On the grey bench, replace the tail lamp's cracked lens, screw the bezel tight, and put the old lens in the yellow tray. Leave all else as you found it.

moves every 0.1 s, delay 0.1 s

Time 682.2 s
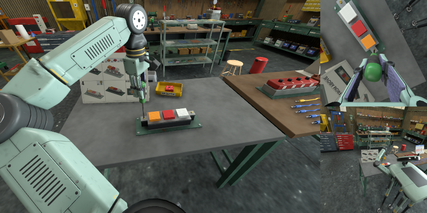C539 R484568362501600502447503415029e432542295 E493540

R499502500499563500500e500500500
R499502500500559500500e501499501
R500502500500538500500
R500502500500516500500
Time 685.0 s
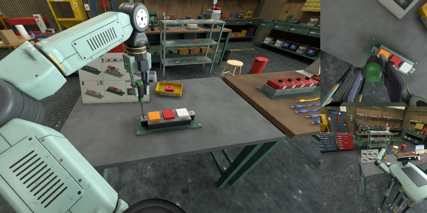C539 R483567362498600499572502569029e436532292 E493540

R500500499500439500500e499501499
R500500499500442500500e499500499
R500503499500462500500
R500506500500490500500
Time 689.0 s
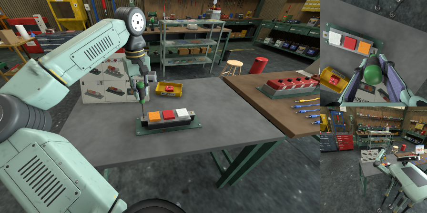C539 R484569362503600500411503454028e431542295 E493540

hold
hold
R500503500500518500504
R500505500500535500500e499505502
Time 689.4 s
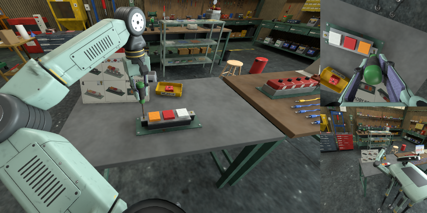C539 R484569362503600500408503461028e431543295 E493540

R500505500500544500500e500502501
R499505501500542500500e500506504
R500505501500528500500e499509505
Re499505502
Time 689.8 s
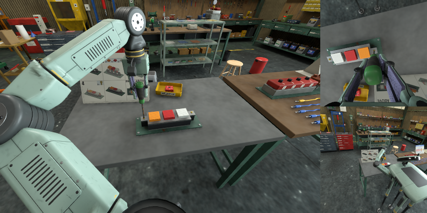C539 R484569362502600499400502509028e431543296 E493540

R500505500500505500500
hold
R500505501
hold
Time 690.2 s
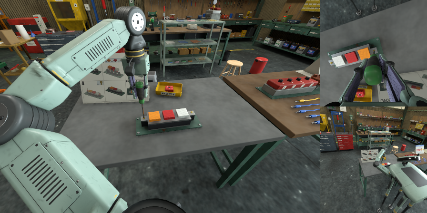C539 R484569362502600500401502513028e432543296 E493540

R500502501
R500500501500502500500
R500494500500499500500
R501487500500494500500
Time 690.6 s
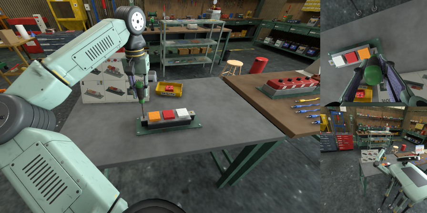C539 R484569362502600499401502513028e432543296 E493540

R504481500500481500500
R508483501500467500500
R514489503500455501500
R521493504500447500500
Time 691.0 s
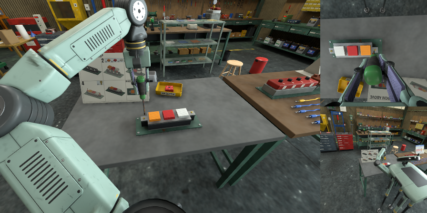C539 R487562362502600500405502470028e436535295 E493540

R525496504501444500500e514482503
R526499505501444500500e512496512
R527500506501443500500e512502517
R527500506500444499500e514498515
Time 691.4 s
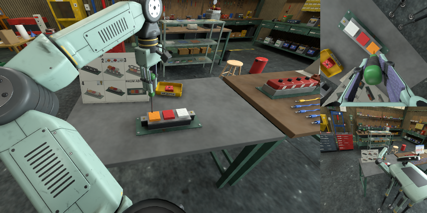C539 R496561364501600501447502415028e440531297 E493540

R528499505500443499500e515497515
R527500505500443500500e516499516
R526501506501444500500e516500516
R526500506501444500500e517500516
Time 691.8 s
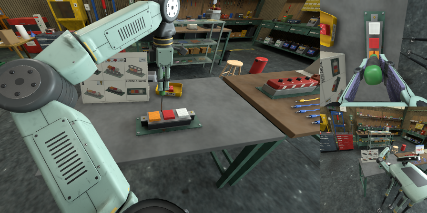C539 R508561366500600502526502404028e447530304 E493540

R526499505501444500500e517502518
R526500505500443500500e519499516
R526500505500443499500e520499515
R526500504501443500500e521500514
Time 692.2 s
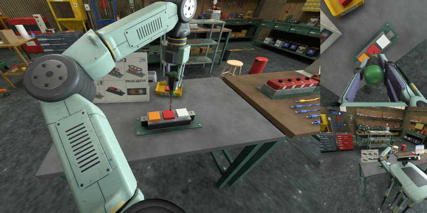C539 R519562368498600501588502453028e454531311 E493540

R526500504501444500500e521498512
R526500504500443500500e521498512
R526499504500443499500e521498511
R526500504501443500500e521502513
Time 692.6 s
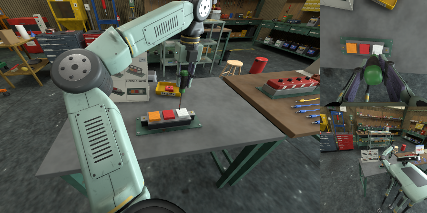C539 R529561370498600500595502532028e463530317 E493540

R526500504501443500500e522499510
R526500504500444500500e521502511
R523502503500445499500e517500508
R519504502501447499500e513496503
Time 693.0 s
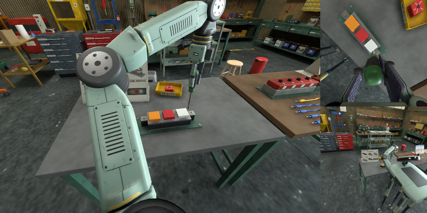C539 R540561372498600498542503591028e472530321 E493540

R511507501501459500500e506494498
R506509500500471500500
R502508500500484500500
R500506500
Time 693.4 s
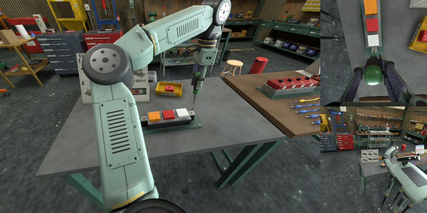C539 R545565372499600498489502599028e476528322 E493540

hold
R500501500
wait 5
R499501500500499500500
R499503500
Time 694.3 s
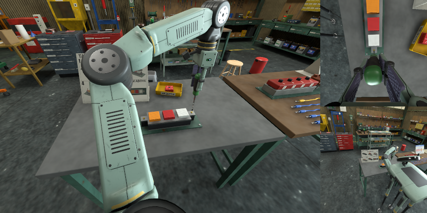C539 R545566372499600498487502599028e475529321 E493540

R499505500
R500505500
R500505500
R500504500500504500500
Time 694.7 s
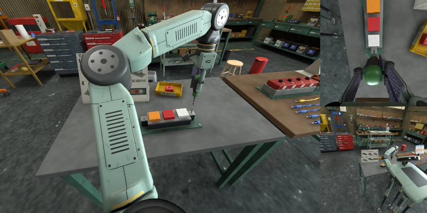C539 R545568372499600498486502599028e474529322 E493540

R500504501500524500500
R500504502499546500500
R500504502499559500500
R500504501500562500500
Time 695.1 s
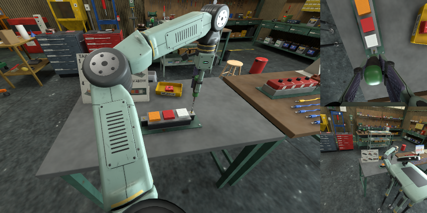C539 R545568373499600498529502596028e475533324 E493540

R500504501500561500500
R501504501499562500500
R501504501499562500500
R501504501499562500500e501518509
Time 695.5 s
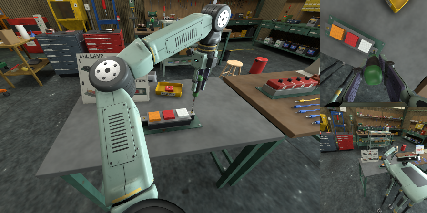C539 R545568373498600500587502549028e475537327 E493540

R500503500500560500500e499515507
R501503500500562501500e499504502
R500503500500562501500
R500503500499561501500e498504501
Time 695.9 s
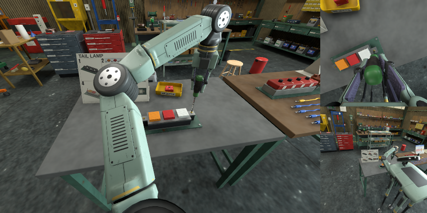C539 R546568373499600502589502455028e474542329 E493540

R500503500499562501500e497501499
R500503500500560501500
R500503500500560501500e498504500
R499503500500561501500e498501499
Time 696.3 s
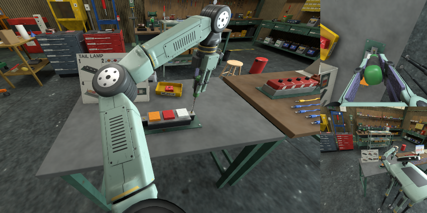C539 R546568372500600502533502406028e474543329 E493540

R499503500500561500500e497502500
R499503500500561500500e497498499
R499503500500561501500
R499503500501562501500e499501500
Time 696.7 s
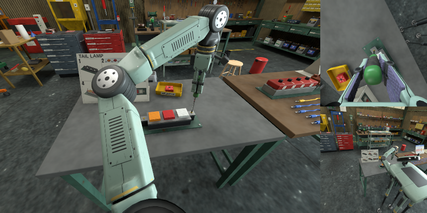C539 R546568372502600501449502414028e473543329 E493540

R499503500500562500500e499501500
R499503501500562500500e500501500
R499503501500561500500e500499499
R499503501500558500500
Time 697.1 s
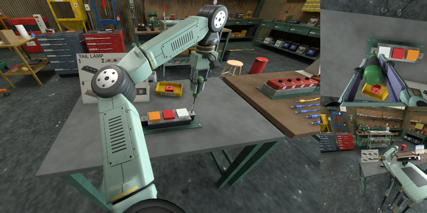C539 R545568372502600499401502484028e473543329 E493540

R500503501500536500500
R500503501500514500500
hold
hold
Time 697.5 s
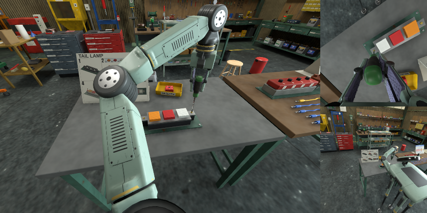C539 R545568372502600498408502538028e474543329 E493540

R500500500
R500497500500496500500
R501496500500476500500
R501497500501454500500
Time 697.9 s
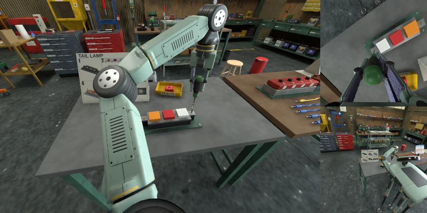C539 R545568372502600498407502536028e474543329 E493540

R501499500501443500500
R501500500500440500500
R501500500500439499500
R500500501500440500500e498481489
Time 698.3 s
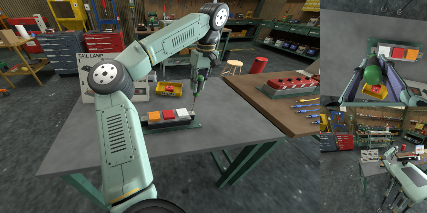C539 R545567372502600500407502463028e473538326 E493540

R500500501500439500500e500489494
R500500501500443500500e501496498
R500503501500464500500
R500505500500490500500
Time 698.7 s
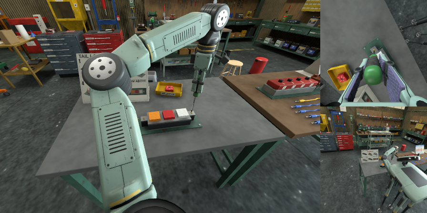C539 R545568372501600501466502406028e473534324 E493540

R500504500501522500500
R500504500501546500500
R499503500500558500500
R499503500500561500500e499511506
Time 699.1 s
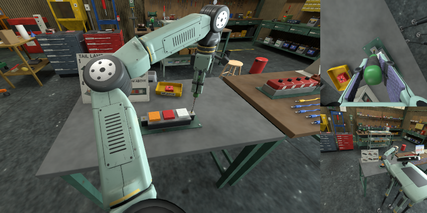C539 R545568372502600501440502420028e472538326 E493540

R499503500500562500500
R499503500500562500500
R499503500500563500500
R499503501500558500500e503509505
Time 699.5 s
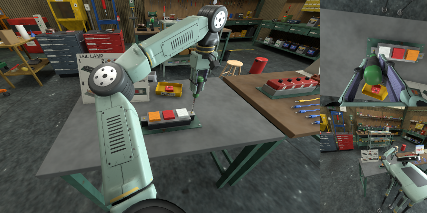C539 R545568372502600500401502484028e472541328 E493540

R500503501500537500500
R500503500500515500500
hold
hold
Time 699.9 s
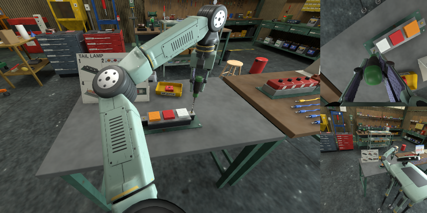C539 R545568372502600499407502538028e473543329 E493540

R500499501
R500497501500496500500
R501496500500476500500
R501497499501453500500e497485492
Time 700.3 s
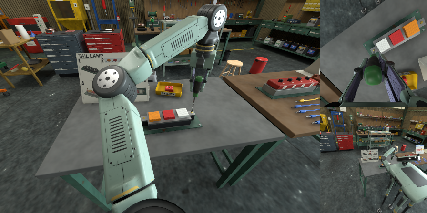C539 R545568372502600498407502537028e473543329 E493540

R501499500500441500500
R501500501500439500500
R501500501500439499500
R501500500501439499500
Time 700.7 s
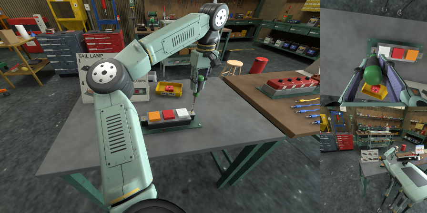C539 R545567372502600500408502462028e473537326 E493540

R500499500500439500500e500493496
R500500501500439500500e502497499
R500500502500438500500e502501501
R500500501500438500500e503499500
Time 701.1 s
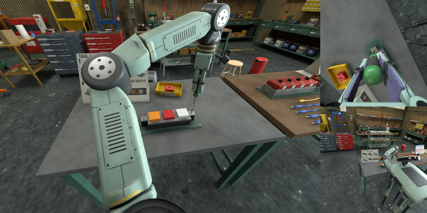C539 R546567372501600502470502405028e473533324 E493540

R500500501500438500500e502501501
R500500501500438500500
R499500501500438500500e503499501
R499499500501439500500e502499500
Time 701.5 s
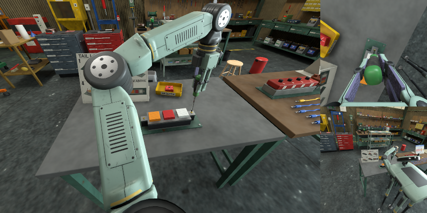C539 R545568373499600502556502417028e474532323 E493540

R499500500501439500500e501503502
R499500500500440500500
R499500500500439500500e501501501
R499500500500438500500e501500500
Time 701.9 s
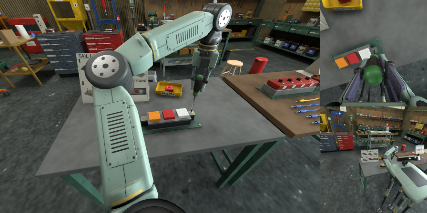C539 R545567373498600500600502501028e475532324 E493540

R499500500500438500500e500500500
R499500499500438500500e499499499
R499500499500439500500e498500499
R499500499500442500500e498502500
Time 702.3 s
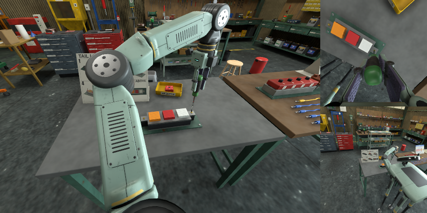C539 R545568373498600499570502571028e475532324 E493540

R500502499500462500500
R501505500500491500500
R500504500500522500500
R500503501499547501500
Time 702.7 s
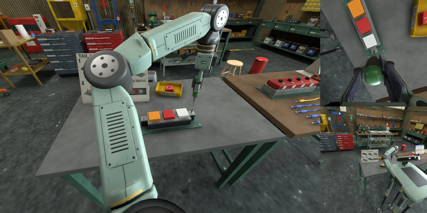C539 R545568372499600498524502597028e474533324 E493540

R500503501499559501500
R500503501499563500500
R500503501499562500500
R501503501499562500500
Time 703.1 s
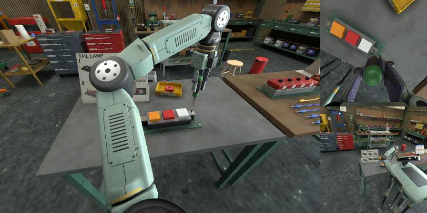C539 R545568373498600500589502545028e475539327 E493540

R501503500500563501500
R501503500500564501500
R500503500500563500500e497501500
R500503500499562500500
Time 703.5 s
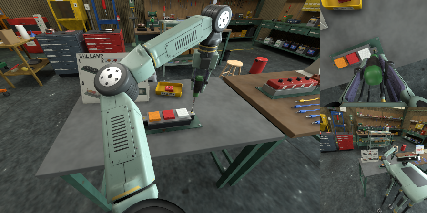C539 R545568373498600501595502469028e475542329 E493540

R500503500500562501500
R500503500500563501500e498500499
R500503500500563501500
R500503500500563501500e497500499
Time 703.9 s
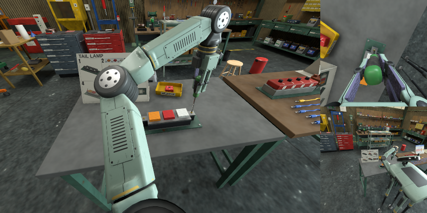C539 R546568372500600502536502407028e474543329 E493540

R500503500500563501500e497500499
R499503500500563501500
R499503499500563500500e497501499
R499503500500563500500
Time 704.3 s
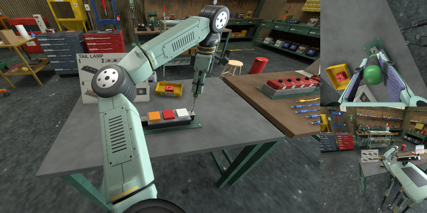C539 R545569372502600502451502413028e473543329 E493540

R499503500500563500500e499499499
R499503500500564501500e500500500
R499503500500564501500e500499499
R499503501500560500500e500499499
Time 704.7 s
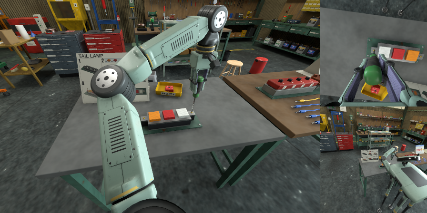C539 R545568372502600500402502483028e473543329 E493540

R499503501500538500500
R500503501500515500500
hold
hold
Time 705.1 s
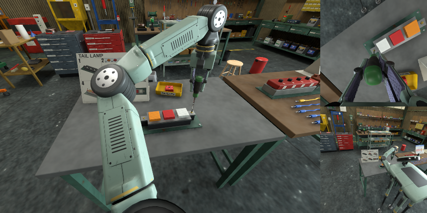C539 R545568372502600499407502538028e473542328 E493540

R500499500
R500497500500497500500
R500496500500476500500
R501498500500453500500
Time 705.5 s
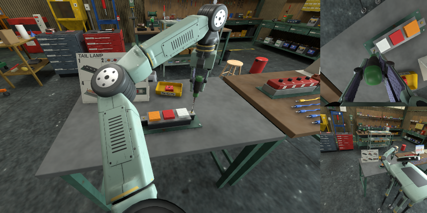C539 R545568372502600499407502537028e473542328 E493540

R501499500500441500500
R501500500500438500500
R500500501501438500500
R501500501501439500500e499488493
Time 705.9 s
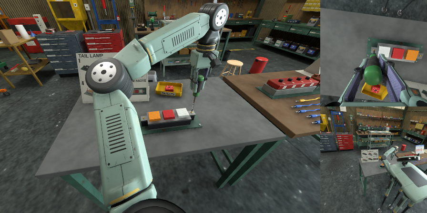C539 R545567372502600500408502462028e473536325 E493540

R501499501500438499500e500492496
R500500501500439499500e501500501
R500500501500439500500e502499500
R500500501500439500500e503501502
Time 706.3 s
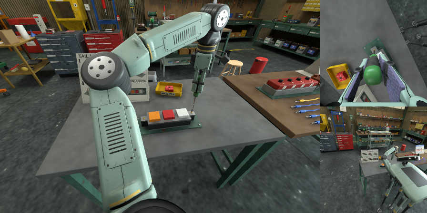C539 R545568372501600502471502404028e473533324 E493540

R500499501500439500500
R499500501500439500500e503499500
R499499500500438500500e503499500
R499500500500438500500e502499500
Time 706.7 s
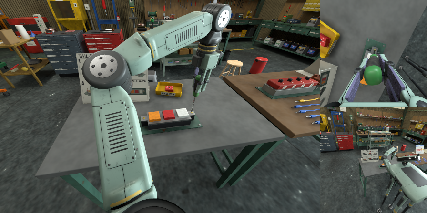C539 R545567373499600502555502417028e474532324 E493540

R499500500500439500500e502499501
R499500500500438500500e502500501
R499500500500439500500e502502502
R499500500500438500500
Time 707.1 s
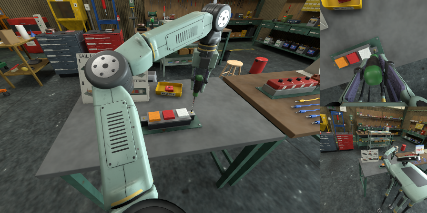C539 R545568373498600500600502490028e475533324 E493540

R499500500500438500500e501500501
R499500499500437500500e500499500
R500500499500438500500e499503502
R500500499500442501500
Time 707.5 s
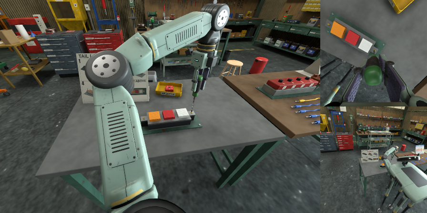C539 R545568373499600498570502571028e475532324 E493540

R500503499500464500500e499499499
R500505500500490500500
R499504501500522500500
R500503501499547501500
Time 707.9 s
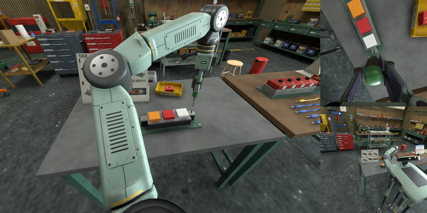C539 R545568372499600498524502597028e474532324 E493540

R500503501500559501500
R500503501500563501500
R500503501499562500500e500511506
R500503501499563500500
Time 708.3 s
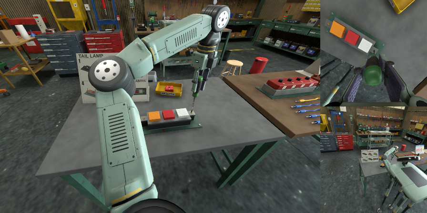C539 R545568373498600500583502555028e474537326 E493540

R501503500500563501500
R501503500500564501500
R500503500499563501500e500509504
R500503500499564501500e499503501
